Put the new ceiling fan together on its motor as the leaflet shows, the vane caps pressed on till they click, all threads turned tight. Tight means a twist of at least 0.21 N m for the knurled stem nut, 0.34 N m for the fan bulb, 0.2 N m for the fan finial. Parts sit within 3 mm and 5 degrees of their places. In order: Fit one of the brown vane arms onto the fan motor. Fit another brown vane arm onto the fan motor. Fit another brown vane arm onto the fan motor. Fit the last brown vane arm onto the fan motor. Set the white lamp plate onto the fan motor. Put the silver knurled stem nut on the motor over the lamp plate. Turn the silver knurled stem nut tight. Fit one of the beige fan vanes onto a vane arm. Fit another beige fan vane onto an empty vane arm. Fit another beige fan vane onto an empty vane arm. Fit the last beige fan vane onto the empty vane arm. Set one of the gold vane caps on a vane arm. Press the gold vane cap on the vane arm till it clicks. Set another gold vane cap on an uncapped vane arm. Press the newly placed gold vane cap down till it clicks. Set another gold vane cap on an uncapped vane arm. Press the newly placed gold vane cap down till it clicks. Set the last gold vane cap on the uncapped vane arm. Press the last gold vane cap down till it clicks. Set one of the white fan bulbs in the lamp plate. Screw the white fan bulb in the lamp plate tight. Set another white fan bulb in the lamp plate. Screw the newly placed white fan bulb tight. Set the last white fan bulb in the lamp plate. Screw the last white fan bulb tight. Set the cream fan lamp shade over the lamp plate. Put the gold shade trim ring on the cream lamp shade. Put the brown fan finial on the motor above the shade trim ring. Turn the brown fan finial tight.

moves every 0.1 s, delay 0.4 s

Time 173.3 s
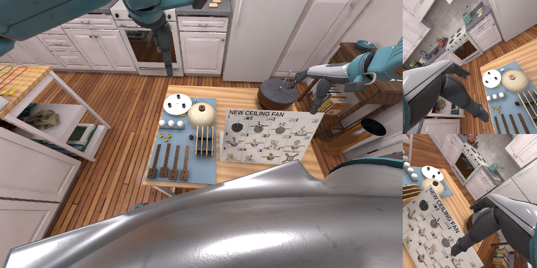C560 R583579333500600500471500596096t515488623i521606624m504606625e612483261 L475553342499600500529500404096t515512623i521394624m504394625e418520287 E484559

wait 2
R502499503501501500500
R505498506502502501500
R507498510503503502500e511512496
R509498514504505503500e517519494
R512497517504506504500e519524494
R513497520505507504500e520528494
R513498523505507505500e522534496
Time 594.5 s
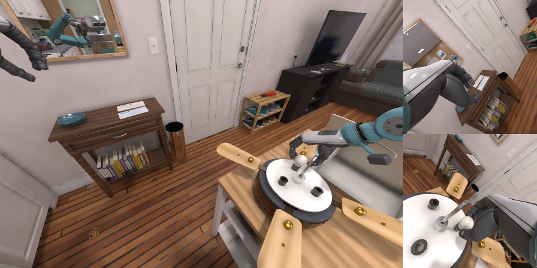C540 R587588326500600500422501563036t515522625i522573626m503572626e633541249 L403519332498594534505534406026t515474624i521432625m505432625e369524245 E500539

R500500501500444500500
R500501501500449500500
R500500500500460499500e477497528
R500500500500478499500
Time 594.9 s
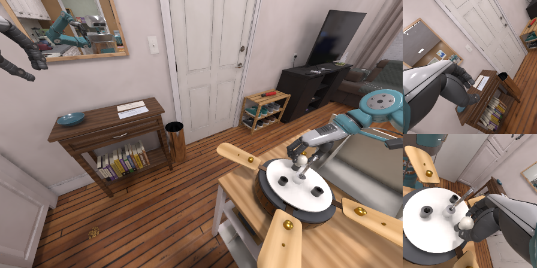C540 R586588326500600500401500489036t515521625i522572626m503572626e625542267 L403519332498594534505534406026t515474624i521432625m505432625e369524245 E500539

R500500500500492499500
hold
hold
hold
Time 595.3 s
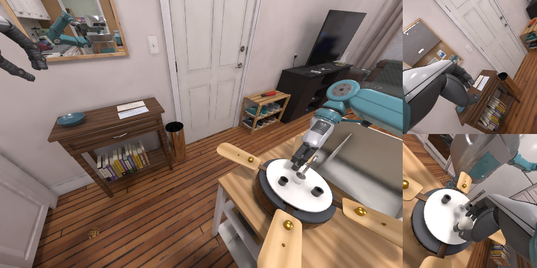C540 R586588327499600500428499430036t515521625i522572626m503572626e616541279 L403519332498594534505534406026t515474624i521432625m505432625e369524244 E500539

hold
hold
R500501500
hold
hold
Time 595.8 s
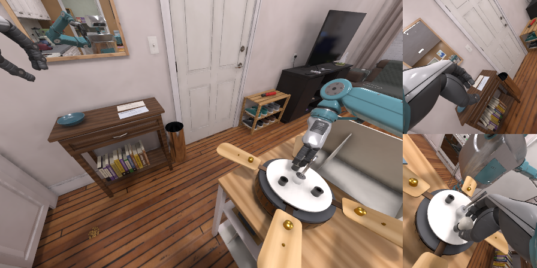C540 R586588327500600500430500428036t515521625i522572626m503572626e615541280 L403519332498594534505534406026t515474624i521432625m505432625e369524245 E500539

Rt500502500i499498500m501498500
Rt500506500i499494500m501494500
R500500500500501500500
R501500500500503500500t500505500i500499500m500494500
R501500501500515500500t500505499i500496499m500499499
R501500500500529500500t501512497i500491497m500496498
R501500500500543500500t502519495i499485496m500494497
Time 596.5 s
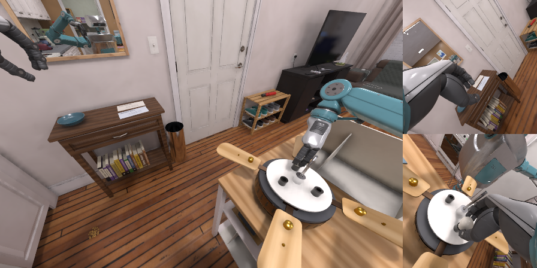C540 R586589327500600500430500428031t515524625i521570626m504569626e616541279 L403519332498594534505534406026t515474624i521432625m505432625e369524245 E500539

R501500500500553500500t502519494i499485496m500493497e529498458
R501500500501559500500t502519494i499484496m500492497
R500499500501559501500
R500499500501556501500
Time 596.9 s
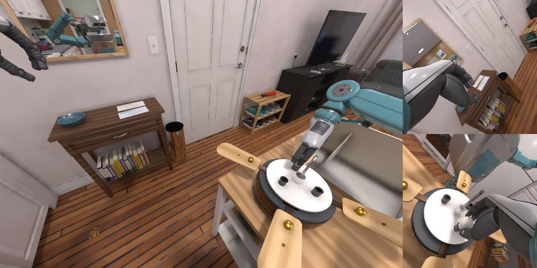C540 R586589327500600500412500452029t515525624i521569626m504569626e622542272 L403519332498594534505534406026t515474624i521432625m505432625e369524244 E500539

R501499500500553501500t502519495i499485496
R501499500500547501500
R501499500501540501500
R501499500501536500500
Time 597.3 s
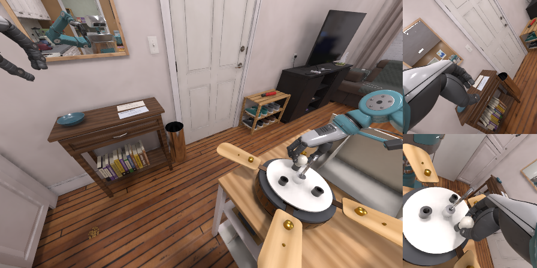C540 R586589326501600500405501532027t515526624i521569626m504568625e632541253 L403519332498594534505534406026t515474624i521432625m505432625e369524245 E500539

R501499500501535500500t506519495m501493498
R501498501501526500500
hold
Rt509519495
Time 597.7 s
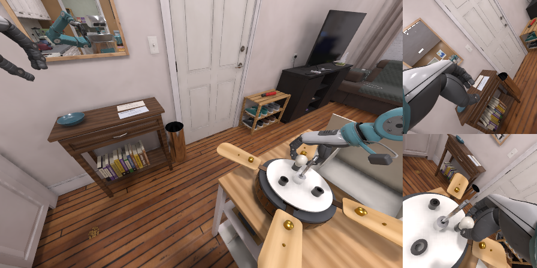C540 R586589326500600500444500583027t512526624i522569626m504568625e635541244 L403519332498594534505534406026t515474624i521432625m505432625e370524245 E500539

hold
Rt508518495i498487496m500494498
Rt503508498i499494498m500497499
Rt499500500i500501500m500501500
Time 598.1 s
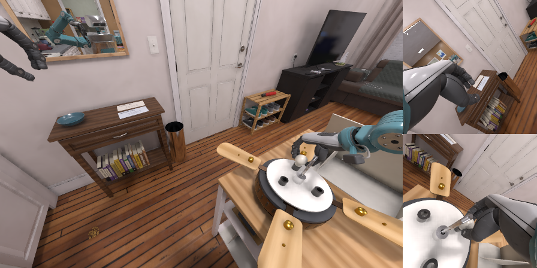C540 R586589326500600500469500595027t511526624i522568626m504568625e635541243 L403519332498594534505534406026t515474624i521432625m505432625e370524245 E500539

Rt499499500
Rt499499500i500501500m500502500
R500499500500491500500t500499500i500502500m500503500
R500500499500477500500t500497500i500503500m500504500
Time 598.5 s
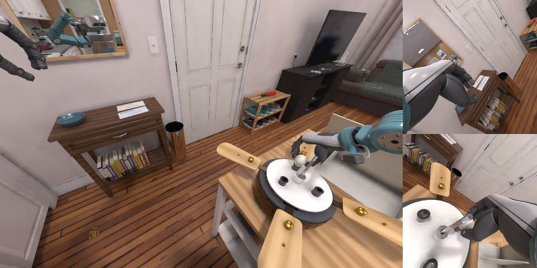C540 R586589326500600500469500595028t512525624i522569625m504568625e635541243 L403519332498594534505534406026t515474624i521432625m505432625e369524244 E500539

R500501500499465500500m500503500
R500501500499458500500e497497514
R500500501500455500500
R500500500501456500500t502500500i499499500
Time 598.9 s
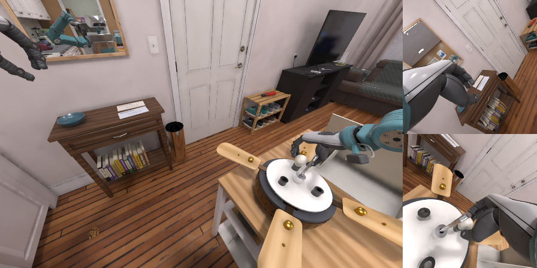C540 R586588326500600500455500589034t511523624i522572626m504571625e635541243 L403519332498594534505534406026t515474624i521432625m505432625e369524245 E500539

R499501500501464500500t503500500
R499500501500480500500t503500500
R500500500
hold
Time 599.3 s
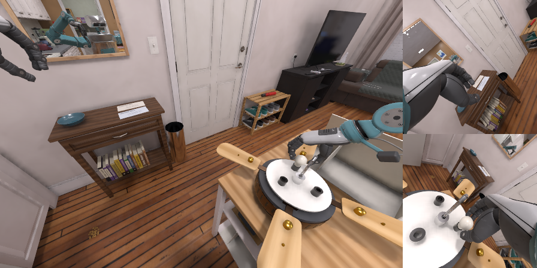C540 R586589327500600500411500546037t512521624i522573626m504573625e633542251 L403520332498594534505534406026t515474624i521432625m505432625e369524245 E500539

Rt501500500
Rt501504500i500494500m500495500
Rt501505500
Ri500493500m500495500
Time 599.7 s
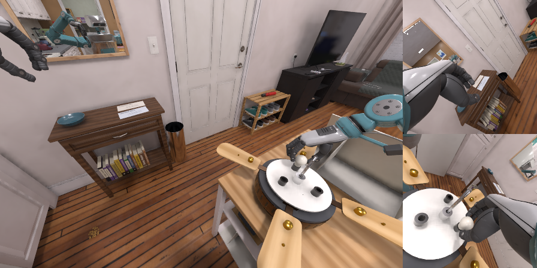C540 R586589327500600500405500530037t514521624i521572626m504573625e631542255 L403520332498594534505534406026t515474624i521432625m505432625e369524245 E500539

Rt500499500i500499499m500495500
Rt501512497i499489497m500496498
Rt503529490i499478492m500491496
Rt505543481i499469488m500486494
hold
R501499500501501500500t505541481i499469487
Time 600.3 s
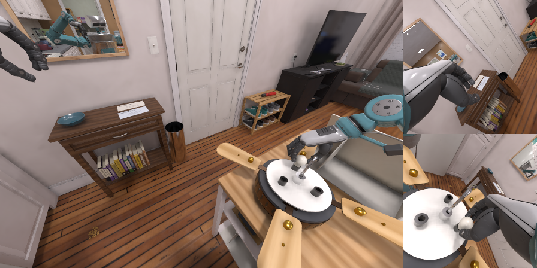C540 R586589327500600500405500530031t515523624i521570626m504568626e631542255 L403520332498594534505534406026t515474624i521432625m505432625e369524245 E500539

R501498501
hold
hold
R500498500500503500500
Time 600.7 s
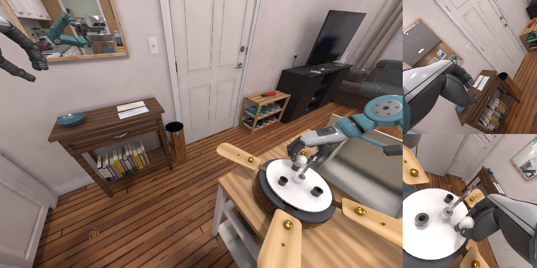C540 R586589326500600500405500530026t514527624i518568625m503567625e631542255 L403520332498594534505534406026t515474624i521432625m505432625e369524245 E500539

R500498500500509500500
R500498500500515500500
R500498500500518500500
R500498501500518500500t509540481m501485494
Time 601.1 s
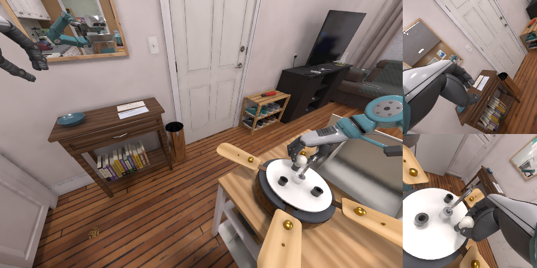C540 R586589327500600500405500531026t515527624i521568625m503567625e631542255 L403520332498594534505534406026t515474624i521432625m505432625e369524244 E500539

R501498501500516500500
R501498501501513500500
R501498501501509500500t514540481
R501498502501507500500
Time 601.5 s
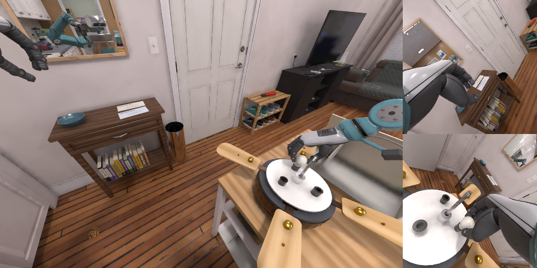C540 R586589326500600500413500550025t509527623i522567625m504568625e633542250 L403520332498594534505534406026t515474624i521432625m505432625e369524245 E500539

R501498502500506500500t517540481
R501498501500505500500
R501497501500505500500
R501497501501505499500t519540481
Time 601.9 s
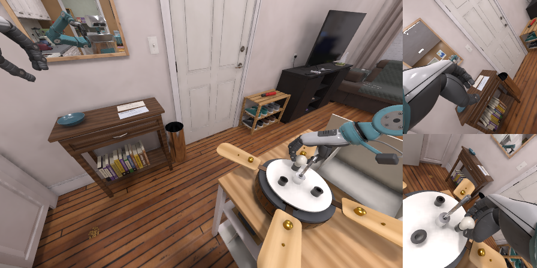C540 R586590326499600500422500563024t507528623i523567625m504567625e634542247 L403520332498594534505534406026t515474624i521432625m505432625e369524245 E500539

R500500500500499500500
hold
Rt519541480
hold
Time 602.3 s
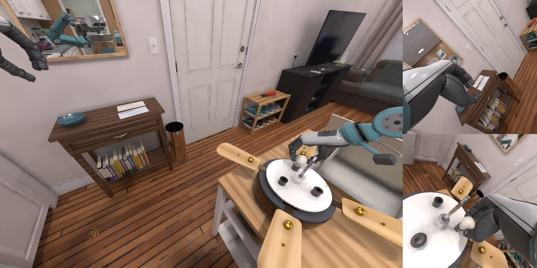C540 R586590326499600499426500567024t507528623i523566625m504567625e634542247 L403520332498594534505534406026t515474624i521432625m505432625e369524244 E500539

hold
R500499500500497500500t510522493i497484495m501493497
R500499500500493500500t499500500i500500501m500500501
R500499500500492500500t499499500i500501500m500501500
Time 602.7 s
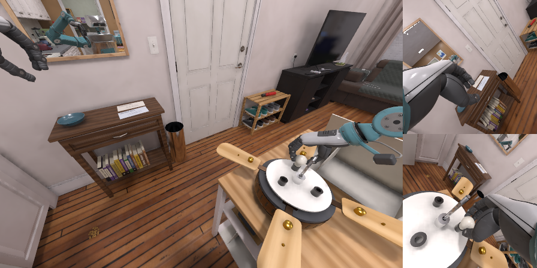C540 R586590326499600499424500565024t510528623i523566625m504567625e634542247 L403520332498594534505534406026t515474624i521432625m505432625e369524244 E500539

R500499500500492500500t499499500i500501500m500502500
R500500499500495499500t499499499i500501499m500502499
R500499499t499499499i500502499m500503499
R500492499500504500500t502493500i499507500m500507500
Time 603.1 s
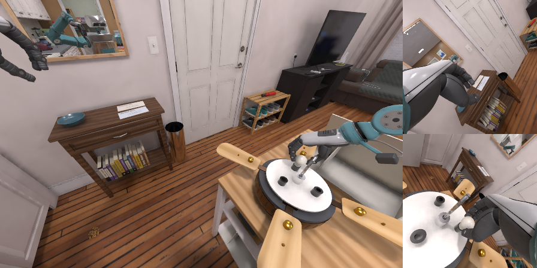C540 R586590326499600499419499558028t510525624i523568626m503568626e634542248 L403520332498594534505534406026t515474624i521432625m505432625e369524244 E500539

R500485501500510500500t504493501i498507500m501508500
R503481503501518501500t505496501i498505500m501504500
R506481506502526502500i499500500m500500501
R510485509503534504500t502501500m500498500
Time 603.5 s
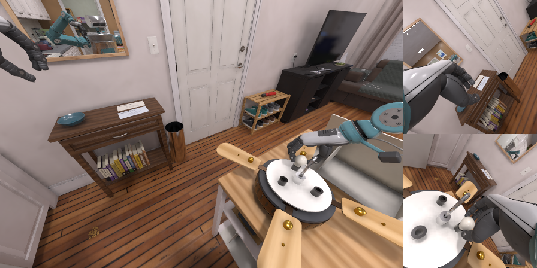C540 R586589326499600499417500555032t509524623i523570625m503571625e633542249 L403520332498594534505534406026t515474624i521432625m505432625e369524244 E500539

R513490512504538505500i500498500m500498500
R514492513505539506500
R513493513505540506500
R513493514504540505500
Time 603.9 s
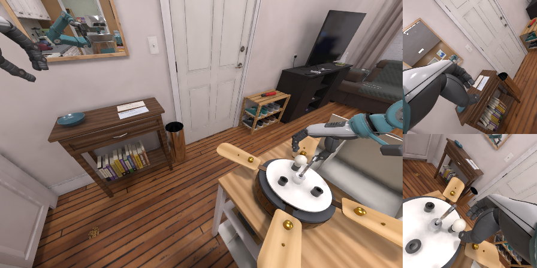C540 R588581329497600503443496582042t514519624i521575625m504575625e635541244 L403520332498594534505534406026t515474624i521432625m505432625e369524245 E500539

R513493514504540505500
R513494514505541506500
R513495513505541506500e494497523
R513498513505540505500e492496527
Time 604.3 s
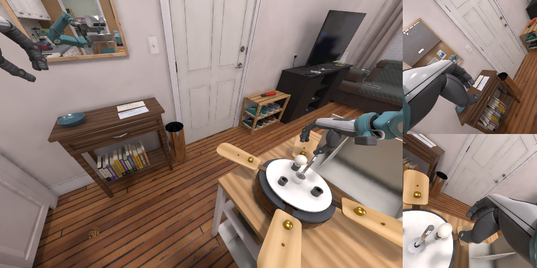C540 R594578335493599512498488599041t515519624i521574625m504574625e635541242 L403520332498594534505534406026t515474624i521432625m505432625e369524245 E500539

R512502513505540505500
R511507513505541505500
R511511513504541505500
R511513512504540505500
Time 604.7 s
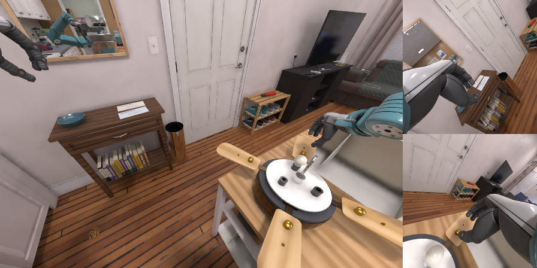C540 R600576341495597522554484582040t515519624i521574625m504574625e633540251 L403520332498594534505534406026t515474624i521432625m505432625e369524245 E500539

R510513512504540505500e477503538
R510512512504540505500
R510511513505540505500
R510512513505540505500
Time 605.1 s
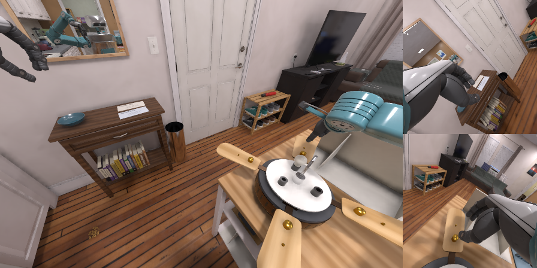C540 R604579346502596529589485543040t515519624i521574625m504574625e628541262 L403520332498594534505534406026t515474624i521432625m505432625e369524244 E500539

R511512513504539505500
R510512512504536504500e468503528
R508513510503530503500e471500522
R505515506502519502500
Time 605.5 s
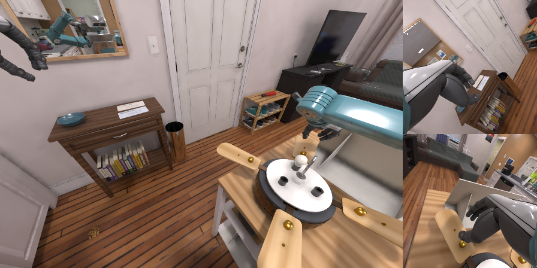C540 R610584352514594531597493478040t515519624i521574625m504574625e614544281 L403519332498594534505534406026t515474624i521432625m505432625e369524245 E500539

R503518502501508501500
R502513500501502500500
hold
hold
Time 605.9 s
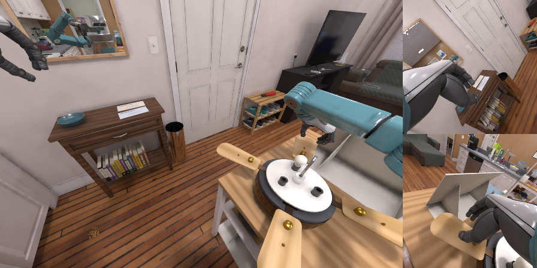C540 R613590356521594527579499439040t515519624i521574625m504574625e603546290 L403520332498594534505534406026t515474624i521432625m505432625e369524245 E500539

hold
hold
Rt500494500i500506500m500506500
Rt500488500i500512500m500512500
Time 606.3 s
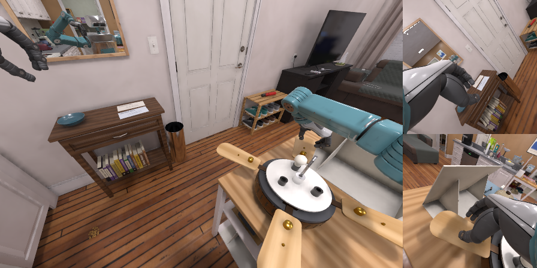C540 R613593356522594527578500437040t515519624i521574625m504574625e602547290 L403520332498594534505534406026t515474624i521432625m505432625e369524245 E500539

Rt500483500i500517500m500517500
Rt501482500i500518500m500518500
Rt501483500i500516500m500516500
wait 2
Rt500499500m500502500
